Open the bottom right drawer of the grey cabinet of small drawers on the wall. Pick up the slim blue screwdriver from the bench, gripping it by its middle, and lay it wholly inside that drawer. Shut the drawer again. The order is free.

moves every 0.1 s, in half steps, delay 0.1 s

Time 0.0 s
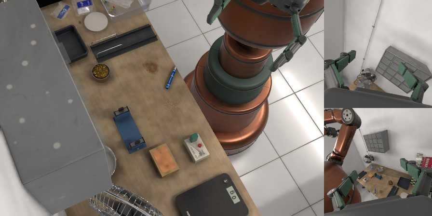C565 R515704551466523409406496534138e571767632 L547670362438523425422491562138e514656456

hold
R500502500 L500502500
R500510500e508504510 L500510500e510502516
R500522500e512514515 L500522500e515510524
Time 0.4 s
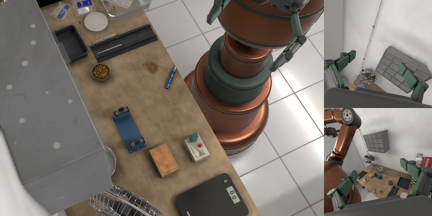C565 R515704551466523409406496534138e571767632 L547670362438523425422491562138e514656456

R500536500e515524520 L500536500e519520531
R501548502e515538520 L501548502e516532528
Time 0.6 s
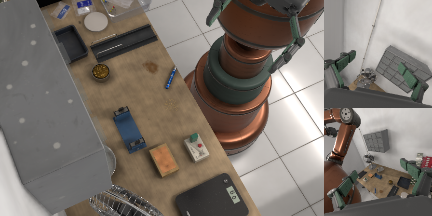C565 R515706551466523409406496534138e572767632 L547672362438523425422490562138e515656458

R500562500e517548517 L498560501e516538526
R500566500e516554516 L498566501e512542521
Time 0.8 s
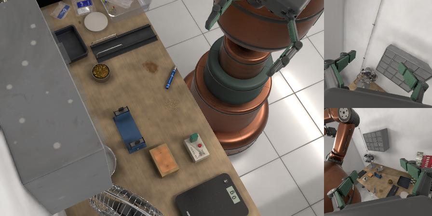C565 R515710551466523409406496534138e573770634 L547676362438523425422490562138e516658460

R500564500e513554514 L500562500e510544518
R500560500e508552512 L500558500e509546514
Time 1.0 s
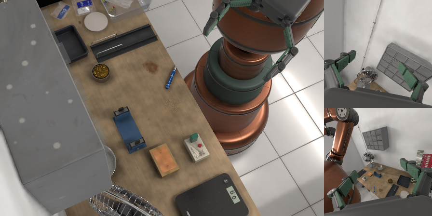C565 R515715551466523409406496534138e574774635 L547681362438523425422490562138e517662462

R500558500e504552511 L500556500e507548513
R500558500e502552512 L500558500e506548511
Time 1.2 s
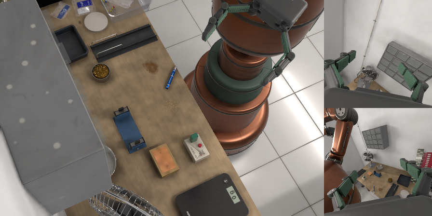C565 R515721551466523409406496534138e575780637 L547687362438523425422491562138e518667463

R500558500e502554512 L500558500e505548509
R500560500e502554512 L500560500e505548509
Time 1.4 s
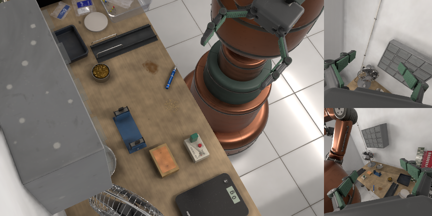C565 R515725551466523409406496534138e575783637 L547690362438523425422491562138e519669464

R498560501e502554512 L500560500e505548509
R498558501e500554511 L500558500e505548507
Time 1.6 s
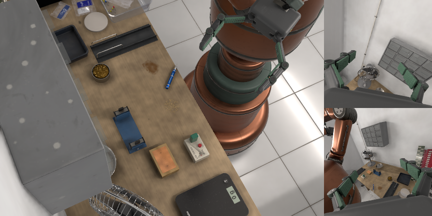C565 R515731551466523409406496534138e576789639 L547696362438523425422490562138e520674465

R500558500e500554511 L498556501e503548508
R500558500e500554511 L498556501e505546507
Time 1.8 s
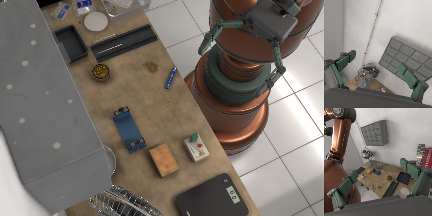C565 R515734551466523409406496534138e576791639 L547700362438523425422490562138e520676465

R502558499e500554511 L500558500e504546505
R500556500e500552513 L500558500e504546505
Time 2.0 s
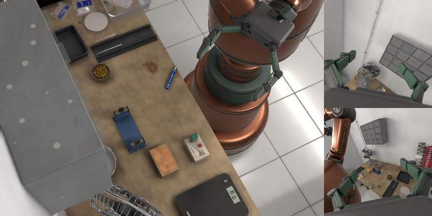C565 R515739551466523409406496534138e576796640 L546704362438523425422491562138e520680466

R500554500e498550511 L502556499e504546505
R500554500e498550513 L499554498e504546505
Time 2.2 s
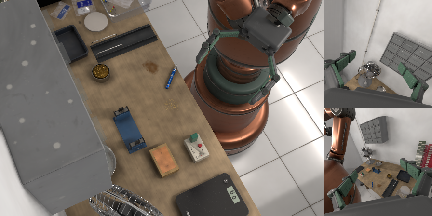C565 R515743551466523409406496534138e576800641 L546709363438523425422491562138e520684466

R500556500e498552513 L502556499e506544504
R502556499e498552513 L502556499e506544504
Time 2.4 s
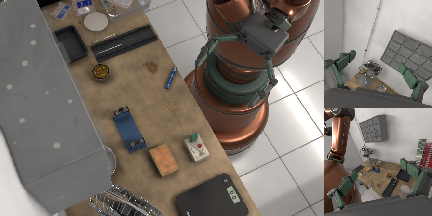C565 R515748551466523409406496534138e576804642 L546713362438523425422491562138e521687466

R502554499e498550513 L502556499e506544504
R502548499e496546514 L502550499e506544506
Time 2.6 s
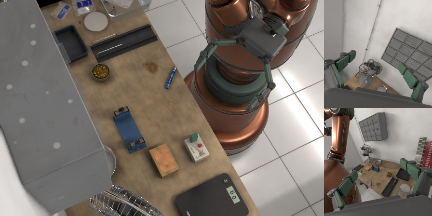C565 R515752551466523409406496534138e576808643 L547718362438523425422490562138e521690467

R502540499e493538517 L504542499e509540507
R502528499e496524514 L504530499e510528509
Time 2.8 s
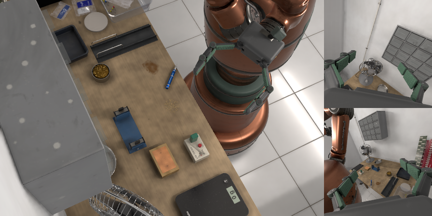C565 R515756551466523409406496534138e575812644 L547722362438523425422491562138e522694467

R504516499e500510511 Le511514507
L504506499
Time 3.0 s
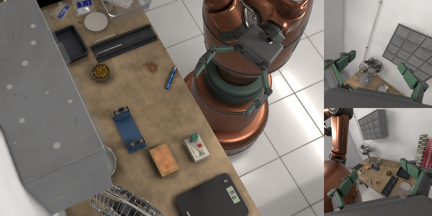C565 R515758551466523409406496534138e575814646 L547724362438523425422491562138e523697468

R503502497
hold
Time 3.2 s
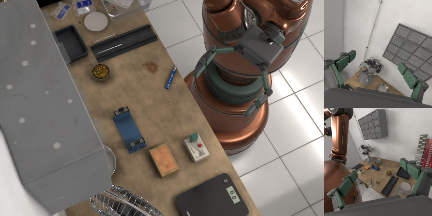C565 R516759551466523409406496534138e575814646 L547724362438523425422490562138e524697468

hold
hold
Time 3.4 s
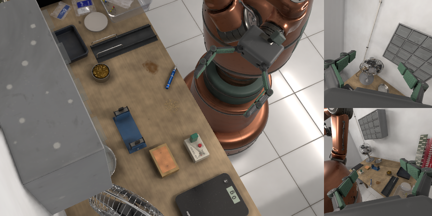C565 R515759551466523409406496534138e575814646 L547725362438523425422491562138e524697468

hold
L475510509502506493460
L447520518505512485460
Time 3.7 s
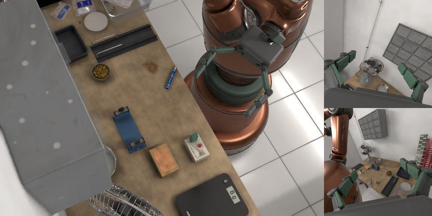C565 R516759551466523409406496534138e575814646 L547725362438523425422491562138e524697468

L414532532509518476460
L390542543513524470460
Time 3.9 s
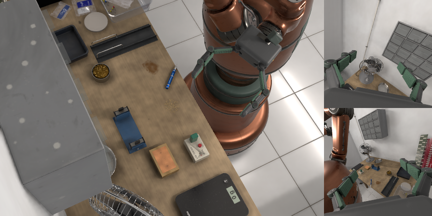C565 R516759551466523409406496534138e575814646 L543726364436527428424493565128e520700470

L378548551515528469460
L374550557517532471460
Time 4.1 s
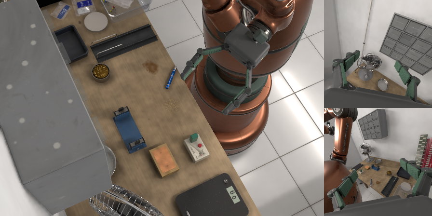C565 R515759551466523409406496534138e575814646 L536729366435532431427496568115e517703472

L375552561518532473466
L376552563519532476500
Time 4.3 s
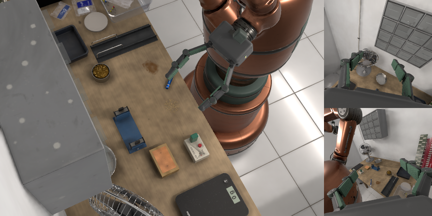C565 R515759551466523409406496534138e575814646 L524733372432543440434499575092e511710477

L376550569521532480500
L376548571520530485500
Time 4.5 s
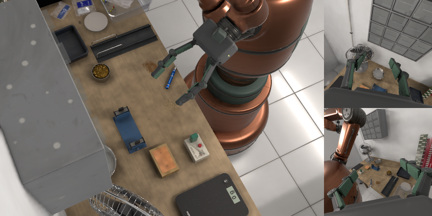C565 R516759551466523409406496534138e575814646 L516737375431548446438500579078e509713479

L380544576519526489500
L382540580517522494500
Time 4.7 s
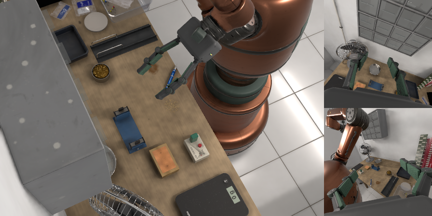C565 R515759551466523409406496534138e575814646 L506740381429555455445498583072e507717483

L382534581
L381528584505508502500
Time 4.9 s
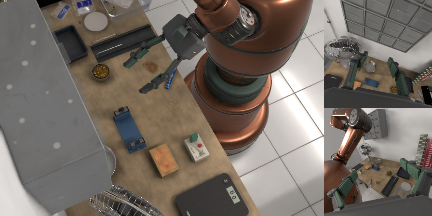C565 R515759551466523409406496534138e575814646 L497744387428559462450495587072e505722487

L377522579497504503500
L377518573491502503500
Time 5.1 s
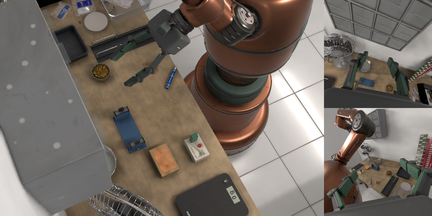C565 R515759551466523409406496534138e575814646 L487746393427559465452493588072e503729494

L390514555487504500500
L411512542489506498500
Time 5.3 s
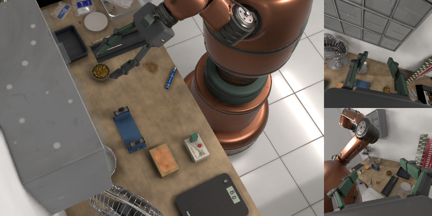C565 R515759551466523409406496534138e575814646 L478748399427558464453495588072e502738501

L443508524
hold
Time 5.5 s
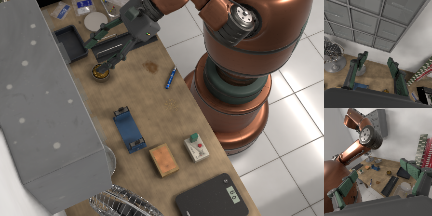C565 R515759551466523409406496534138e575814646 L469749403427557463454498589072e502745505

hold
hold
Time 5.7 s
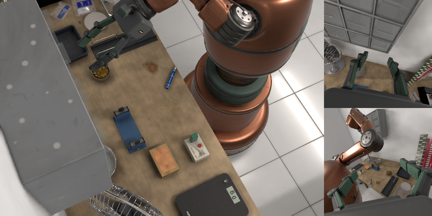C565 R515759551466523409406496534138e575814646 L466749404427557463455500589072e502748506

hold
L483508489
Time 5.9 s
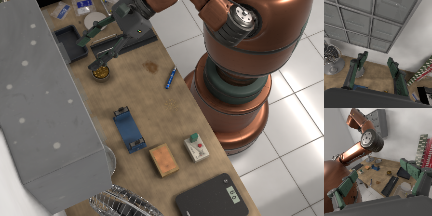C565 R515759551466523409406496534138e575814646 L466749405427557463455500589072e502748507

L466516480
L443524469
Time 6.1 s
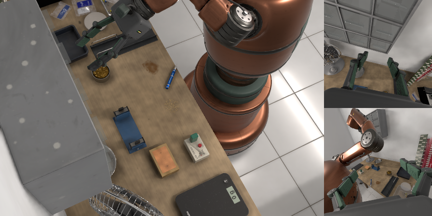C565 R516759551466523409406496534138e575814646 L465750404427557463455500589072e502748506

L432528464
R500500500 L436522467
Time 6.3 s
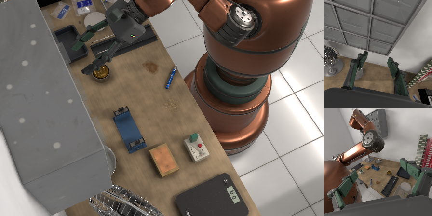C565 R515759551466523409406496534138e575814646 L460752402427557464455500589072e500749505

L448516472500500500500
L466508482
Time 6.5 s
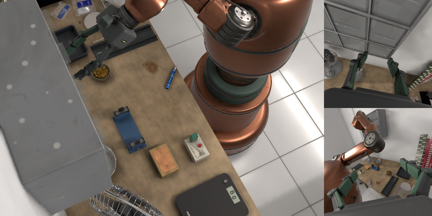C565 R515759551466523409406496534138e575814646 L455754399427558464455500589072e498751502

hold
hold
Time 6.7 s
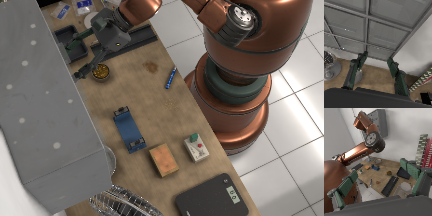C565 R515759551466523409406496534138e575814646 L452754397427558464455500589072e496752501

hold
hold
L500500500500500500471
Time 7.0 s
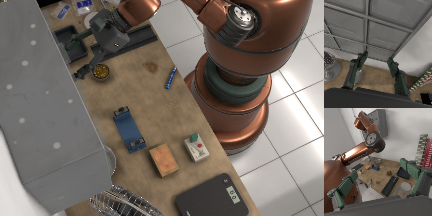C565 R515759551466523409406496534138e575814646 L451754397427558464455500589072e496752500

hold
hold
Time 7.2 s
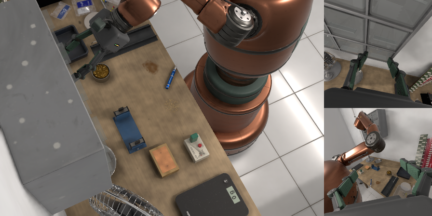C565 R515759551466523409406496534138e575814646 L451755397427558464455500589066e496752500

hold
hold
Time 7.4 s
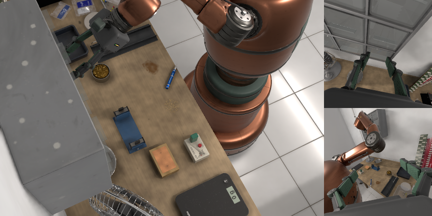C565 R515759551466523409406496534138e575814646 L451755397427558464455500589055e496752500

hold
hold
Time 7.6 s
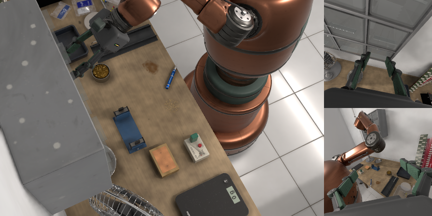C565 R515759551466523409406496534138e575814646 L451755397427558464455500589055e496752500

hold
L513500506
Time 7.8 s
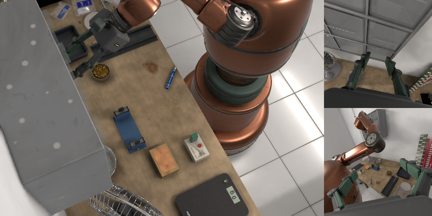C565 R515759551466523409406496534138e575814646 L451755397427558464455500589055e496752500

L536500517
L562500531
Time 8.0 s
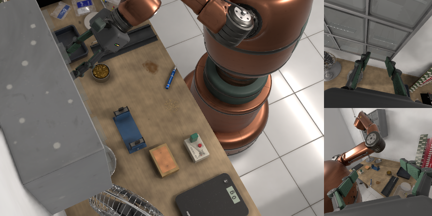C565 R515759551466523409406496534138e575814646 L452755397427558464455500589055e496752500

L582500541
L594500545e539486544
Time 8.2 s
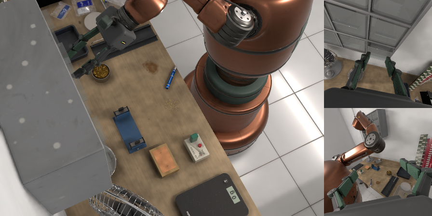C565 R515759551466523409406496534138e575814646 L457755400427557463455500589055e497752502

L597498549e542486547
L595498547e542484542
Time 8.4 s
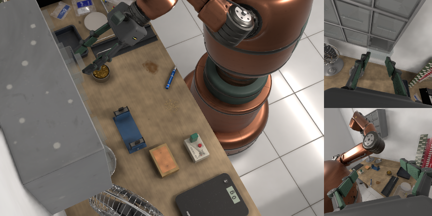C565 R515759551466523409406496534138e575814646 L464755404427557463455500589055e500751506

L587500542e538486537
L566500532
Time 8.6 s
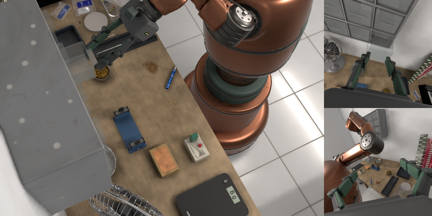C565 R515759551466523409406496534138e575815646 L472755407427557463455500589055e503750509

L541500520
hold
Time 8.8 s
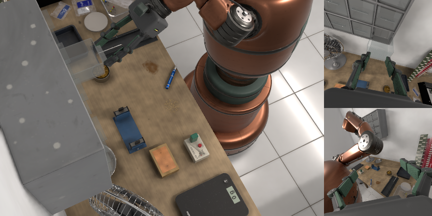C565 R516759551466523409406496534138e575814646 L478755410427557463455500589055e507749513

hold
hold
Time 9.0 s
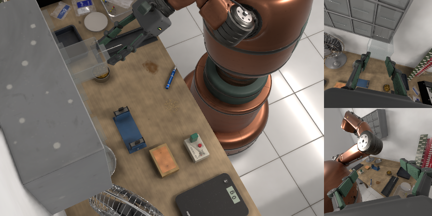C565 R515759551466523409406496534138e575814646 L479755411427557463455500589055e507749513

hold
L500500500500500500517
hold
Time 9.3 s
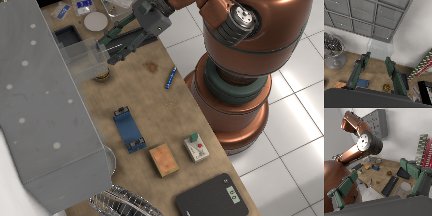C565 R515759551466523409406496534138e575814646 L479755411427557463455500589055e507749513

hold
hold
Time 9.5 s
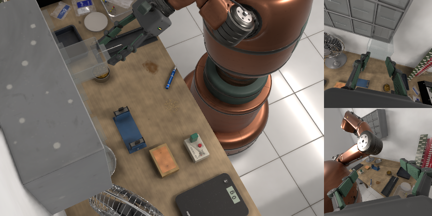C565 R515759551466523409406496534138e575815646 L479755411427557463455500589060e507749513

hold
hold
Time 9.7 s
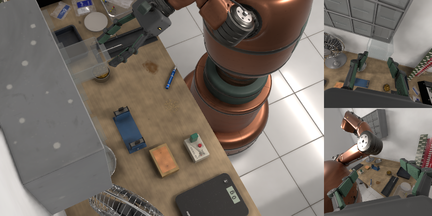C565 R515759551466523409406496534138e575814646 L479755411427557463455500589072e507749513

L504502501
L519514506500502500500
L534532513500506500500
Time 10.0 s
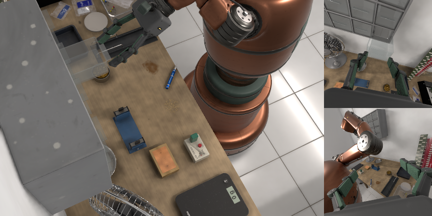C565 R515759551466523409406496534138e575814646 L479755411427557463455500589072e507749513

L539556516500512500500
L539570514500520500500
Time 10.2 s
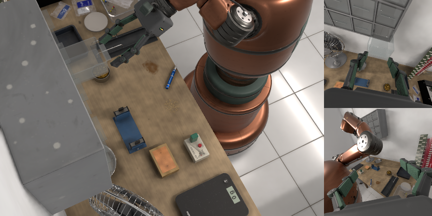C565 R515759551466523409406496534138e575814646 L481756412426557464456500590072e508749514

L531568510501528497500
L528554507502534495500e501420461
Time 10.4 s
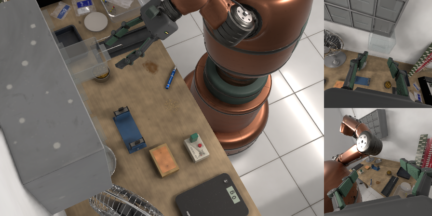C565 R516759551466523409406496534138e575814646 L484762413425557467460500592072e508749514

L527540510505540490500e521382450
L530530513507544489500e539358442
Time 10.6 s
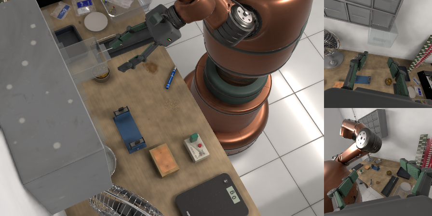C565 R515759551466523409406496534138e575814646 L486767414423558474468500595072e508744511

L531530517507548489500e544356427
L531530517507550489500e548362418
